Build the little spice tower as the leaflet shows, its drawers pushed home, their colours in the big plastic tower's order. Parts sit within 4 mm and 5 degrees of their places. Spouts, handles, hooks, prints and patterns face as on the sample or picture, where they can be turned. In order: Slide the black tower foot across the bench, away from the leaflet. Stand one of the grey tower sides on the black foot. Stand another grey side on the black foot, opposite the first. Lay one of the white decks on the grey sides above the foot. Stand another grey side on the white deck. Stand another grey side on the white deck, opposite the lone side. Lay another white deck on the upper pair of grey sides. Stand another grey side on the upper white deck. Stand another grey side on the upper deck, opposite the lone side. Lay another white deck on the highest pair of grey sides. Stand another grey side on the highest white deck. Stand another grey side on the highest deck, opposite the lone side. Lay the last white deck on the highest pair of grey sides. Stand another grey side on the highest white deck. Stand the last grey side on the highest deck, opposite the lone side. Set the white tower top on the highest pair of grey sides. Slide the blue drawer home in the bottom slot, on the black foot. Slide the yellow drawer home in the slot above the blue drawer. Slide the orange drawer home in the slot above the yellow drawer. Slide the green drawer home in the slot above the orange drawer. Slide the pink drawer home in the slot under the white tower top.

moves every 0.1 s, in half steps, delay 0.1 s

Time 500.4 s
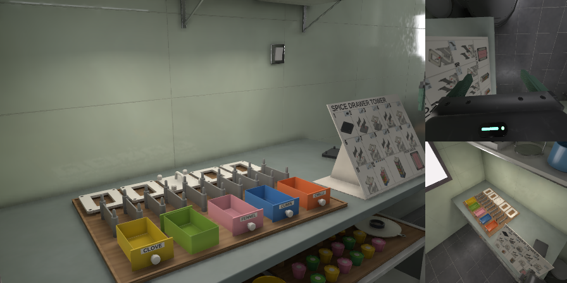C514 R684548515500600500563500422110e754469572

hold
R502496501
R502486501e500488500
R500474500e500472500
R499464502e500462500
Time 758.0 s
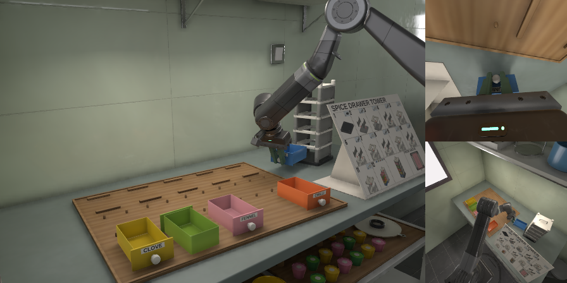C514 R561595539529590532426500567016e590475476

R506504497
R501498499
hold
hold
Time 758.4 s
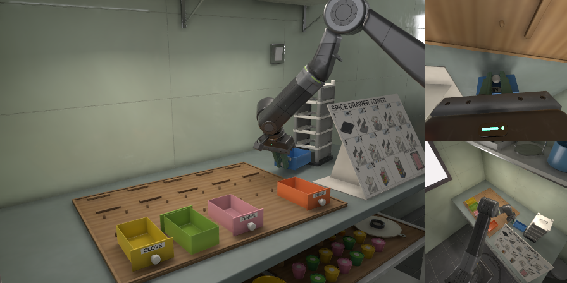C514 R563598538529591531427500569016e589476477

hold
R501498499
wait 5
R507498504501500499500
R514500511
R517500514
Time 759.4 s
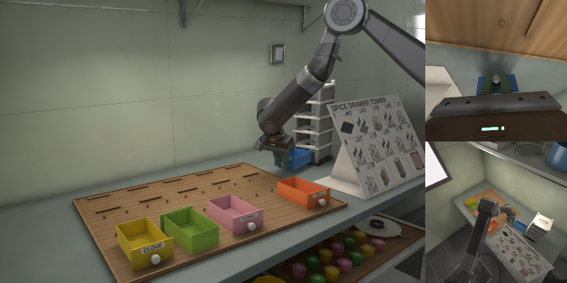C514 R564598539530590531427500569016e589476477

R516498512
R516498512
R515498514
R515498514
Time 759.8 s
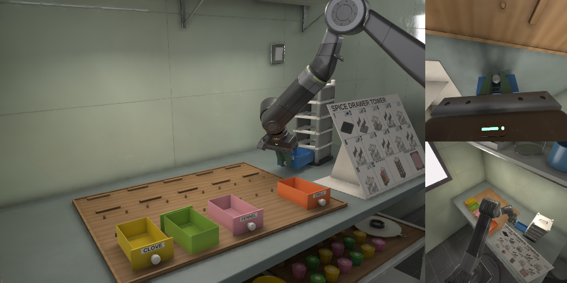C514 R567598542530590531427500569016e591476479

R516498512
R516498512
R515500514
R510500510
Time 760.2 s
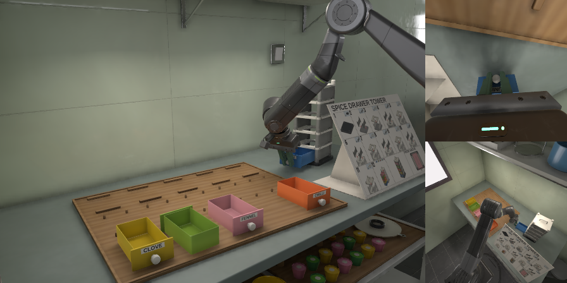C514 R570598545530590531427500569016e592476481

hold
hold
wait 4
R516498515
R531498529
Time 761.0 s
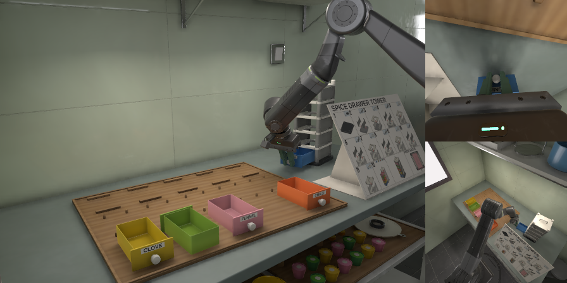C514 R570598545530590531427500569016e593476482

R538500536
R539500540
R541498541
R541498541503500500500
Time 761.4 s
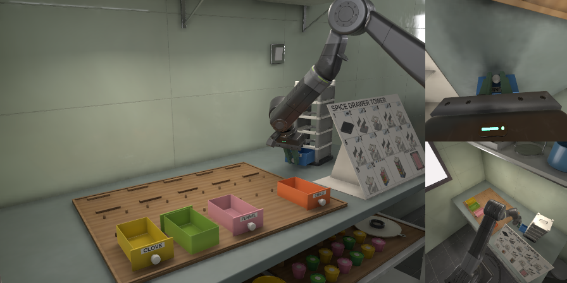C514 R577598552529590531427500569016e596476487

R538500539
R535500533
R526500525
R519500518
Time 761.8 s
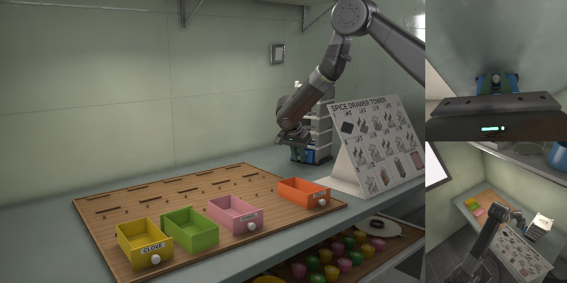C514 R584598560530590532427500569016e601476492

R515500514
R513498512
hold
R506498503
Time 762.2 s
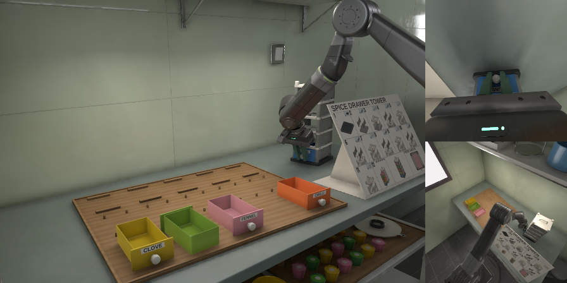C514 R587598563530590532427500569017e602477494

R504498501501500499500
hold
hold
hold
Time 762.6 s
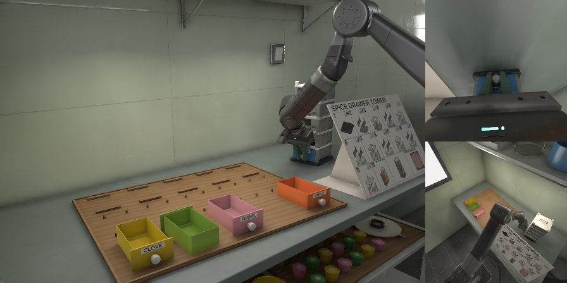C514 R588598564530590532427500569016e602477494

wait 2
R504498501500500500524
R503498500
hold
R501498499
R501498499
hold
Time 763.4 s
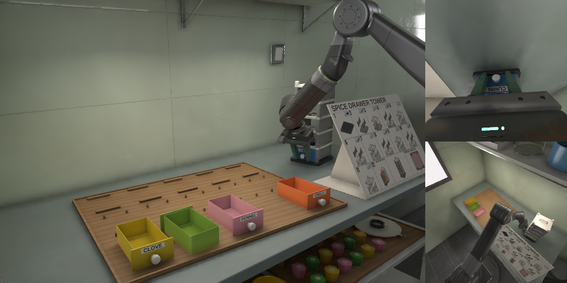C514 R588598564530590532427500569040e602477494

R501498499
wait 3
R485482483
R469466466
R456454445500498500500
R447454431500496500500
